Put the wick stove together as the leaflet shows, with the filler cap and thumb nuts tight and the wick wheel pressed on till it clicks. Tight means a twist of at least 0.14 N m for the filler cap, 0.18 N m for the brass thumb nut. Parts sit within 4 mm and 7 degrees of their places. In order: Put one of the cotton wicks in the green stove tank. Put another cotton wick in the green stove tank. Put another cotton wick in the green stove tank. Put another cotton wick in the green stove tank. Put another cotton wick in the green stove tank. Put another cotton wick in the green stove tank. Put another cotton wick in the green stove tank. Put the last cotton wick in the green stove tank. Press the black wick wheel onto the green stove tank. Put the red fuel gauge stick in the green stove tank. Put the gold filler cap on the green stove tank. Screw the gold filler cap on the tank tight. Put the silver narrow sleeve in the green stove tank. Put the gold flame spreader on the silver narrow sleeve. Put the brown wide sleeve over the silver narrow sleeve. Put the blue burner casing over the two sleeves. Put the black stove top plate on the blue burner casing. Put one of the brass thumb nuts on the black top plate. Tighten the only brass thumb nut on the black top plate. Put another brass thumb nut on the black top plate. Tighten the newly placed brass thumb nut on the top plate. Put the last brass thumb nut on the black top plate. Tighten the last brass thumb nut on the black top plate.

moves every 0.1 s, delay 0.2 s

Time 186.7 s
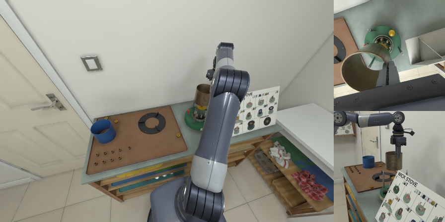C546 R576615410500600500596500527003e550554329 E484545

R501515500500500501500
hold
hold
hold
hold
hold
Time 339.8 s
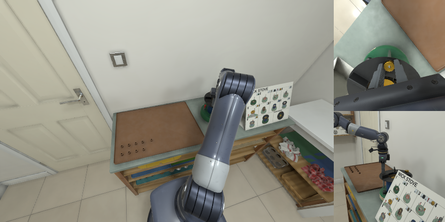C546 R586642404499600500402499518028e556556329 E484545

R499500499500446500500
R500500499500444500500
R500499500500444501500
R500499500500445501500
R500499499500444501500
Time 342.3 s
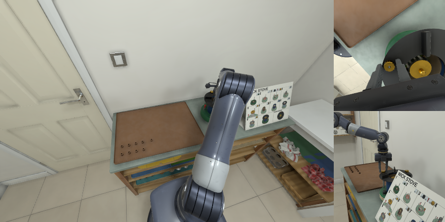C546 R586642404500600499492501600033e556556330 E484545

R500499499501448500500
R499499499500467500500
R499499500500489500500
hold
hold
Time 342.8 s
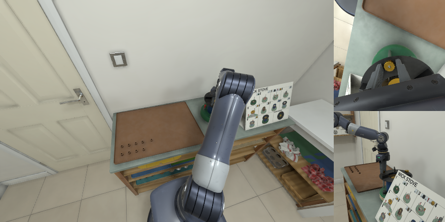C546 R586642404500600500417500556033e556555330 E484545

R500500499500504500467
R500500499500510500500
R500499499500528500500
R500499499500545500500
R500499499500554500500
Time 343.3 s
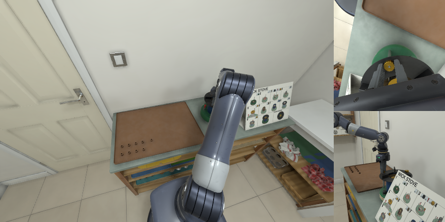C546 R586642404500600500420500560025e556556330 E484545

R499499499500555499500
R499499499500556499500
R499499499500554499500
R499499499500555499500
R499499499500556499500
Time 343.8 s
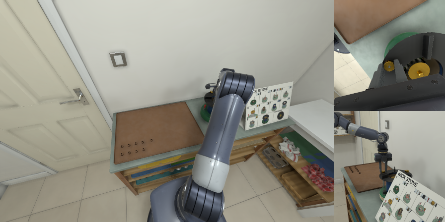C546 R586643404500600500513500599025e556556330 E484545

R499499500500556500500
R500499500501555500500
R500499500501555499500
R500499500500556499500
R500499500500556499500
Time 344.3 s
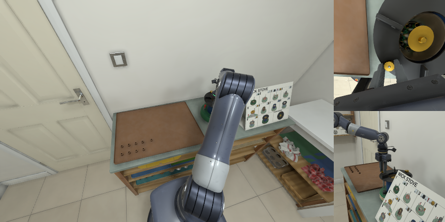C546 R586643404500600500588500548025e556556330 E484545

R500499500501556499500
R500499500501556499500
R500499500500555499500
R500499500500556499500
R500499500500555499500
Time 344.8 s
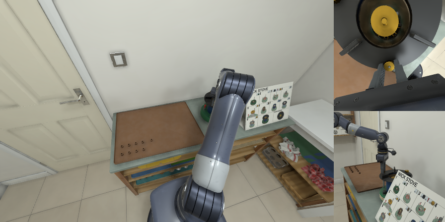C546 R586643404499600500580500439025e556556330 E484545

R500499500500555499500
R500499500500555499500
R500499499500556499500
R500499499500555499500
R500499499500555499500
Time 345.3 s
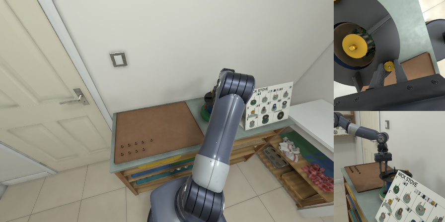C546 R586643404500600500498500400025e556556330 E484545

R500499499500555499500
R500499499500556499500
R500499499500555499500
R500499499500554499500
R500499499500551499500
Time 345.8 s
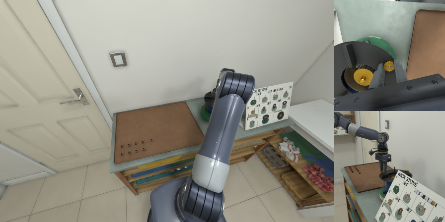C546 R586643404500600500412500452025e556556330 E484545

R500499499500532499500
R500499499500511499500
hold
hold
R500499499500496500514
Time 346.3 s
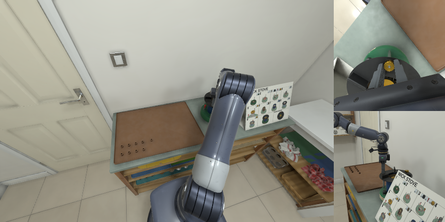C546 R586643404500600500402500520025e556556330 E484545

R500499499500490500508
R500499499500473500500
R499500499500454500500
R499500499500446500500
R500499499500445500500
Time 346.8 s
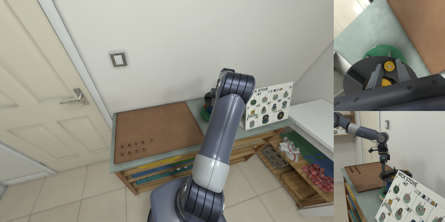C546 R586643404500600500400500490033e556556330 E484545

R500499499500445501500
R500499499500444501500
R500499499500444501500
R500499499500445501500
R500500499500446501500
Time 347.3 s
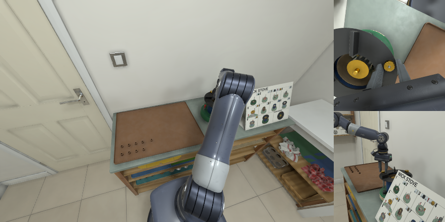C546 R586643404500600500459500409033e556556330 E484545

R500500499500445500500
R500499499500443500500
R499499499500444501500
R500499499500445501500
R500499499500445501500
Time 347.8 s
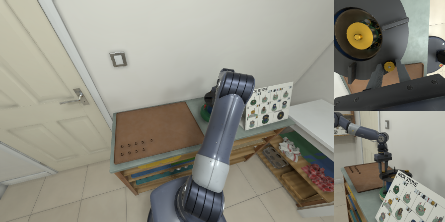C546 R586643404500600500558500418033e556556330 E484545

R500499499500445501500
R500499499500444500500
R500499499500444500500
R499499500500445501500
R500500500500445501500
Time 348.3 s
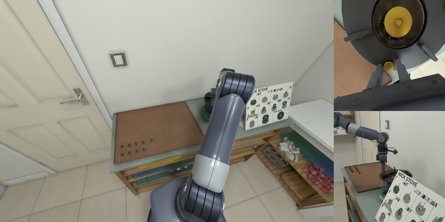C546 R586643404500600500600500509033e556555330 E484545

R500500499500445500500
R500499498500445500500
R499499499500445501500
R500499499500445501500
R500499499500444501500
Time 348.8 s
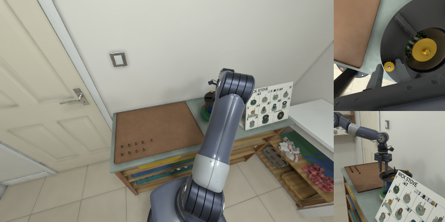C546 R586643404500600500542500591033e556556330 E484545

R500499499500445500500
R500500499500445500500
R500499499500445501500
R500499499500449501500
R500499499501468501500
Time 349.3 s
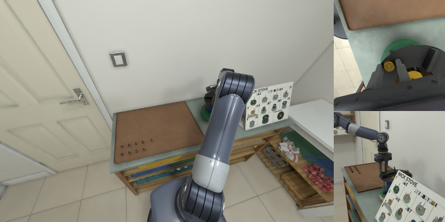C546 R586643404500600499443501582033e556556330 E484545

R499499499501489500500
hold
hold
R500500500500504500467
R500500500500510500500
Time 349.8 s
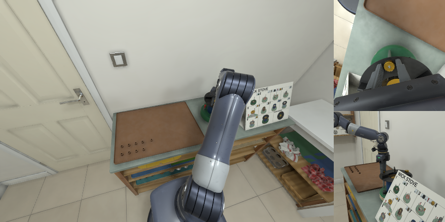C546 R586643404500600500416500554033e556555329 E484545

R500499499500528500500
R499499499500546500500
R499499499500554499500
R499499499500554499500
R499499499500556500500
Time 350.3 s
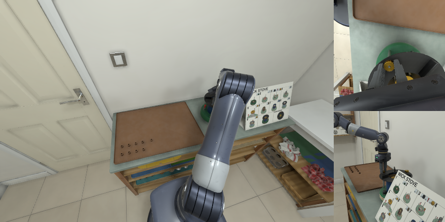C546 R586643404500600500452500588024e556556330 E484545

R499499499500556500500
R499499499500555499500
R499499499500555499500
R499499500500556500500
R499499500500556500500
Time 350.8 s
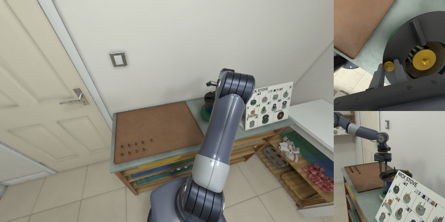C546 R586643403500600500552500586024e556556330 E484545

R499499500500555499500
R500499500500555499500
R500499500501556499500
R500499500501556499500
R500499500500555499500
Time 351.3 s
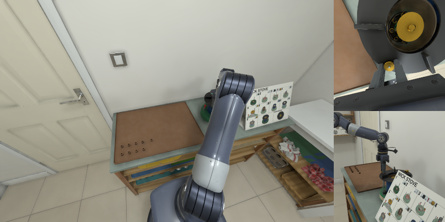C546 R586643403500600499600500509024e556556330 E484545

R500499500500556499500
R500499500500556499500
R500499500500556499500
R500499500500556498500
R500499500500556498500
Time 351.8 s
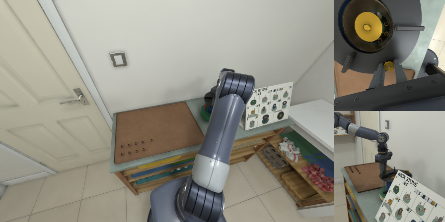C546 R586643404499600500549500413024e556556330 E484545

R500499499500556499500
R500499499500556499500
R500499499500555499500
R500499499500555499500
R500499499500556499500
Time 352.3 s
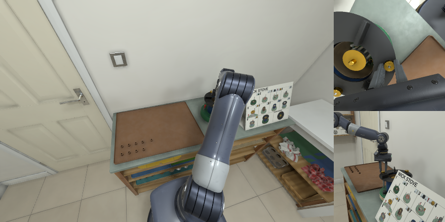C546 R586643404500600500449500414024e556556330 E484545

R500499499500556499500
R500499499500556499500
R500499499500552499500
R500499499500533499500
hold
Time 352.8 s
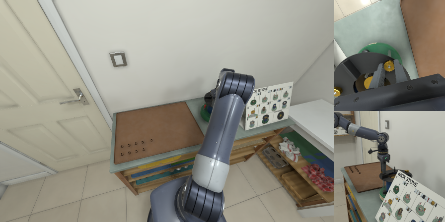C546 R586643404499600500400499501024e556556330 E484545

hold
R500499499500500499500
hold
R500499499500499499514
R500499499500497500509
R499499499500491500500
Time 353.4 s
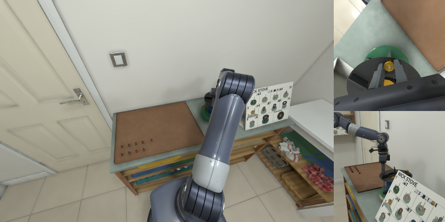C546 R586643404500600500402500520024e556556330 E484545

R500499499500473500500
R500499499500455500500
R500500499500447500500
R500500499500446501500
R500499499500447501500
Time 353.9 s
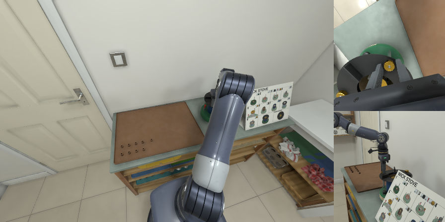C546 R586643404500600499402500481033e556556330 E484545

R500499499500446501500
R499499499500446501500
R500499499500446501500
R500499499500446501500
R500499499500446501500
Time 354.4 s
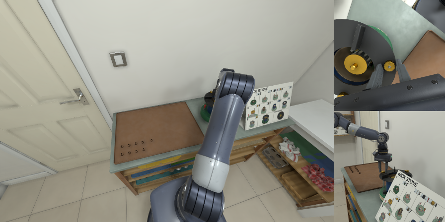C546 R586643404500600499464499407033e556556330 E484545

R500500499500446501500
R500500499501446500500
R500499499501446500500
R499498499500445501500
R499499499499446501500
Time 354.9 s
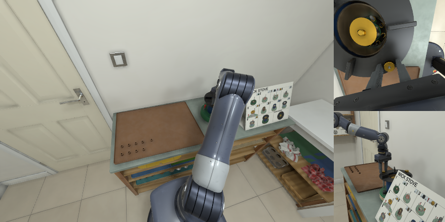C546 R586643404500600500560500420033e556556330 E484545

R500500499500446500500
R500500499500446500500
R500499499500449501500
R500499500500468501500
hold
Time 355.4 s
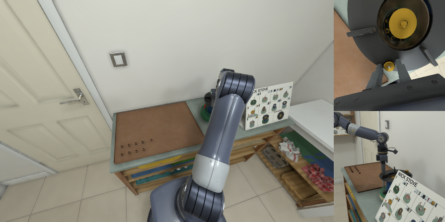C546 R586643404500600500598500519033e556556330 E484545

hold
hold
R499499499500503499467
R499499499500510499500
R500499499500527500500
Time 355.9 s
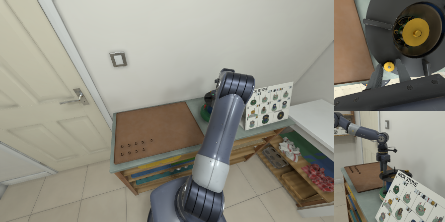C546 R586643404500600500594500535030e556556330 E484545

R500499499500545500500
R500499499500552499500
R500500499500554499500
R500500499500554499500
R499499499500553499500
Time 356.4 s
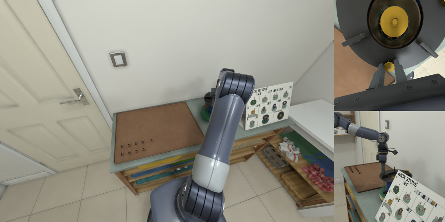C546 R586643404500600499595500468024e556556330 E484545

R499499499500555499500
R499499499500555499500
R499499499500554499500
R499499499500555499500
R499499499500554499500
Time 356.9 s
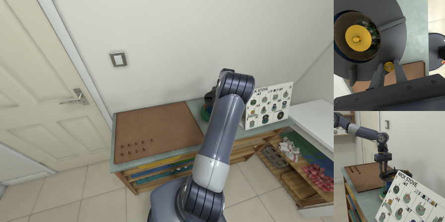C546 R586643404500600500523500403024e556556330 E484545

R499499499500554499500
R499499500500556499500
R500499499500553499500
R500500499501533500500
R500500499500512500500
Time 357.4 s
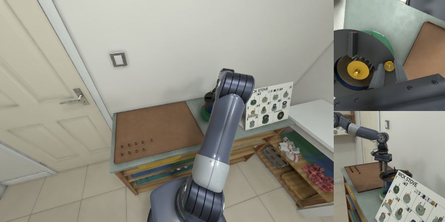C546 R586643404500600499430500429025e556556330 E484545

R500500499500503500500
hold
hold
R500499499500500500525
hold
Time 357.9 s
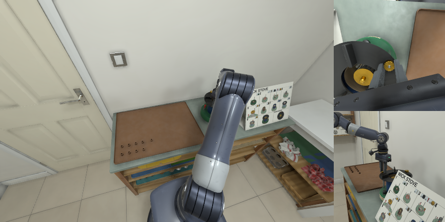C546 R586643404500600500418500443025e556556330 E484545

hold
hold
hold
R500500499
R500498499
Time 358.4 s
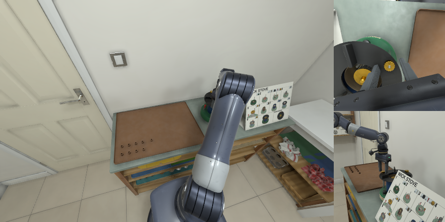C546 R586643404500600500418500443050e556556330 E484545

R500488499
R500475498
R504464491500498500500
R509459483500495500500
R514458474500492500500
R518461468500490500500
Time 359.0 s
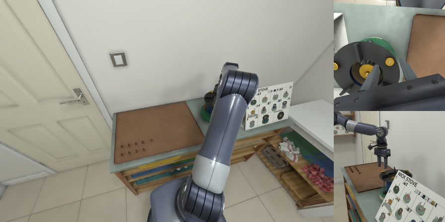C546 R588629400500600500420500440050e555551324 E484545

R520465465500489500500
R521468463499489500500
R521470462499490500500
R520475463500491501500
R518483468500494500500
